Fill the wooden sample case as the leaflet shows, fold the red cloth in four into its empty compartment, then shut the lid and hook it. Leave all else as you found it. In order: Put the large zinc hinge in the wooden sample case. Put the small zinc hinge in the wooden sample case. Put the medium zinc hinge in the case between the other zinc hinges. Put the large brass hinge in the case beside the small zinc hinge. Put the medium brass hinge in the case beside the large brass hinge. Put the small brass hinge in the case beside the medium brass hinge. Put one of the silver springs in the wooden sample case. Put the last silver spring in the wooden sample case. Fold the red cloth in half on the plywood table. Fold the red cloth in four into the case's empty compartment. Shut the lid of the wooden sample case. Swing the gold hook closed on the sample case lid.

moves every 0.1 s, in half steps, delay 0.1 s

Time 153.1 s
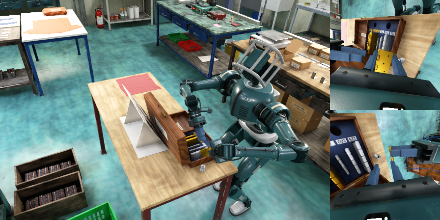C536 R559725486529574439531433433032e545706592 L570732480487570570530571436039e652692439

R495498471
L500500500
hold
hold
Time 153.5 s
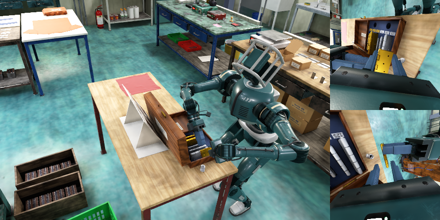C536 R558725482530571436530429436032e546707590 L570732480487570570530571436039e652692439

R506514488
R511526477
R513532472
R512528474500500500468
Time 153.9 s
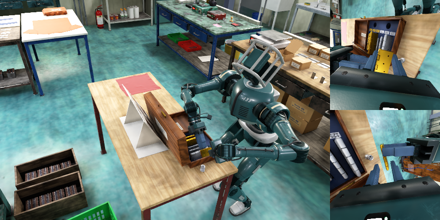C536 R559728479530571436530429436032e546708588 L570732480487570570530571436039e652692439

R508518485
hold
hold
hold
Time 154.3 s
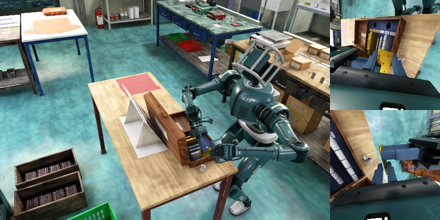C536 R561731476530570436530429436008e548710585 L570733480487570571530571436039e652692439

hold
L499498498501498502517
hold
L501498497500500500500
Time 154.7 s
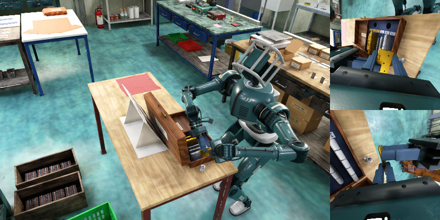C536 R561732476530571436530429436008e548710585 L569732480486569571530571436047e652692439

R500498500
R499498503 L501498497
R496500511503500501500 L503486488
R492500526509500505500 L505474473499502503494
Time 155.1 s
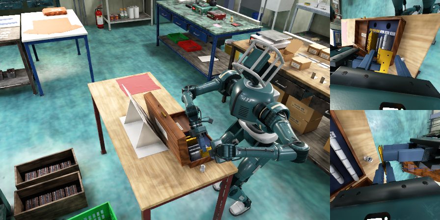C536 R560732477530571437530430435008e547710585 L570731479487570571530571436056e653692439

R481504558520500510500 L506470466491514513500
R469508588531500514500 L505478469483528524500
R460512612536500516500 L502496486475544536500
R459514624542500518500 L498516501468558544500
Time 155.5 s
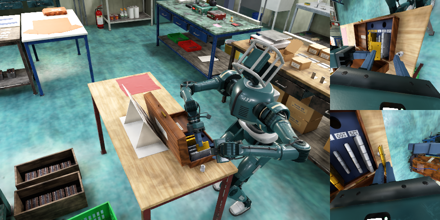C536 R555734494522585452536447423008e544704594 L571727473487575565504566425050e653691439

R457514629544500519500 L496524511466564545500e488494503
R457512629545500521500 L494524512467566542500e487490504
R455512630545498521500 L496524511468570540500
R458516622544498519500 L498524510468572535500
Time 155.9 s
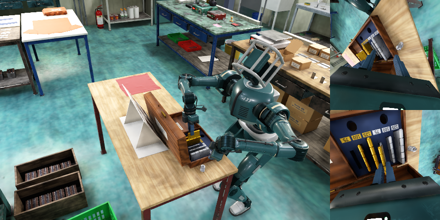C536 R547736518509597477541476412008e542698603 L570732475490585552454543422050e651691440

R468534595535500512500 L498526510469574533500
R479550563522500509500 L495524509470574530500e482496504
R490556531512500506500 L495524509471576527500e480494505
R497546512 L496522511470578525500e478494506
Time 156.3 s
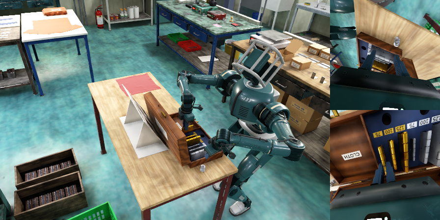C536 R540746536500600499542499409008e540697612 L569737477494594535409509460050e646690441

R499526503 L498524510472578520500e477496507
R500510500 L495522509472580516500e473494508
L495522509473582513500
L497522508474580510500
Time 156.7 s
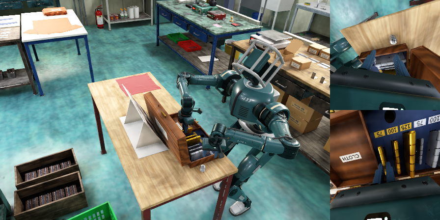C536 R540749537500600500542500409008e540699612 L568743479497598517402494519050e640689443

L497520508476576505500
L497518508479570501500e472494511
L497514508482554500500e478490510
L500508504489536501500
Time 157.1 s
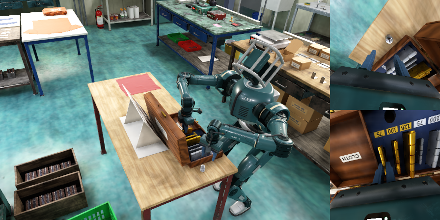C536 R540749536500600500542500409008e540699612 L568746481500600502424499565050e635689445

L500504500496518500500
L500502500
hold
hold
R491506495 L486510485
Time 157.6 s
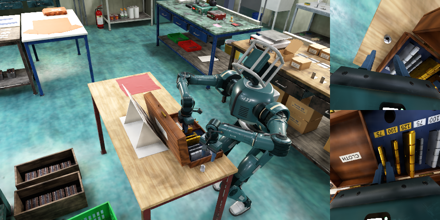C536 R540749536500600499542500409008e540699612 L568747481500600500429500571050e634689445

R483512488 L473524471
R486520489 L470540470
R495524494 L476550478
R500524500 L487550486
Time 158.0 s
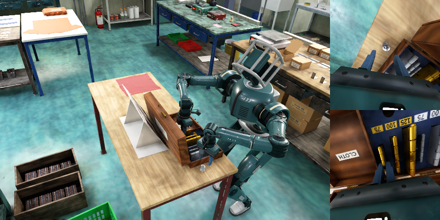C536 R538752535500600500542500409008e540701610 L563753476500600500429500571050e631693445

R498524501 L496544495
R498524501 L500526500
R500522500
R503512501
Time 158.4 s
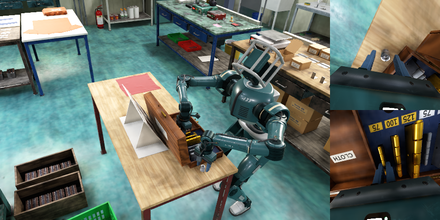C536 R538757535500600500542500409008e540703610 L562761475500600500429500571050e630695445

hold
R500500500
L500500500500500500460
L500500500500500500460
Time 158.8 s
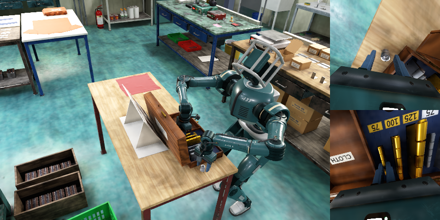C536 R538759535500600500542500409008e540704610 L562761475500600500429500571050e630695445

L500500500500500500460
L500500500500500500460
L500500500500500500467
hold
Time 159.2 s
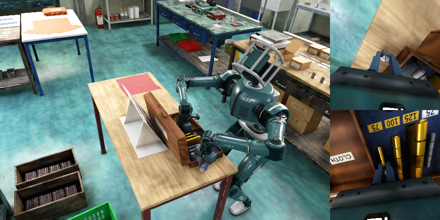C536 R538759535500600500542500409008e540704610 L562761475500600500429500571024e630695445

hold
hold
R500498500500500500510 L500482500e501486502
R500496500 L500462500e504478503
R500482500 L501434502500502500500e504472505
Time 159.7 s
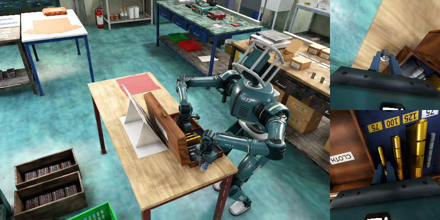C536 R538759535500600500542500409018e540704610 L562757475500600500429500571024e631693445

R498464501500502500500e502476499 L503414507e505466506
R498436505500506500500 L512406530500508500500e506460508
R493420514498516501532 L525418557500514500500
R480434538495544504500 L537446582500520500500
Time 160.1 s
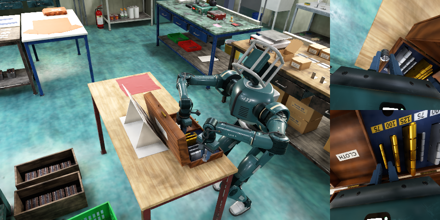C536 R537746536500600499537499407027e540697612 L564739481499600500433500575024e632685447

R469462561492572506500 L546476597499524498500
R464484573489586505500 L548494606499526498500
R463492575487590504500 L548500606502526499500e477480517
R465496574486590502500 L542514593502524499500e474484519
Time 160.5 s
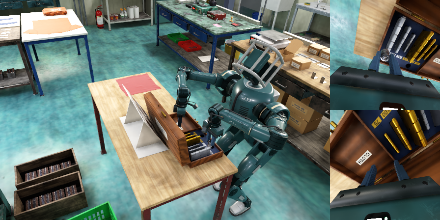C536 R530741550493600493479492402050e541695629 L575736503500600499448501586024e628681450

R463496575483590501500 L537530578502520499500e471496518
R462498574482588500500 L523550553502512499500e472512511
R462498574481588498500 L512560530502506499500e478520504
R464502573479586497500 L505556511
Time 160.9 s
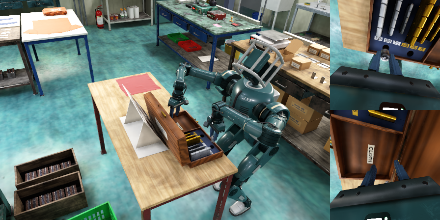C536 R522740566486598486424480438050e545696647 L580745515500600500457500590024e623683453

R465508574478588495500 L501544502500502500500
R464514573477586493500 L500524500
R464520573474586492500
R463528575472586491500
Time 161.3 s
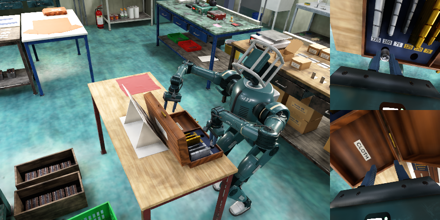C536 R515742580480596480403478491050e550700659 L581751515500600500458500591024e621685452

R465532574471584490500e545520563
R466534572472580487500e546514555
R468530564472572489500
R475524550478556491500
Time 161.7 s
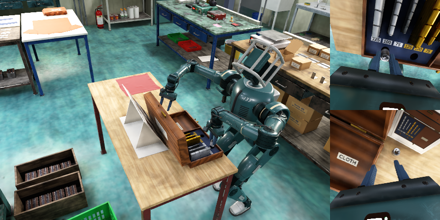C536 R507750597473592473418493557050e562705675 L581751515500600500458500591024e621686452

R482514533486538493500
R493508517494518496500
hold
R500500500
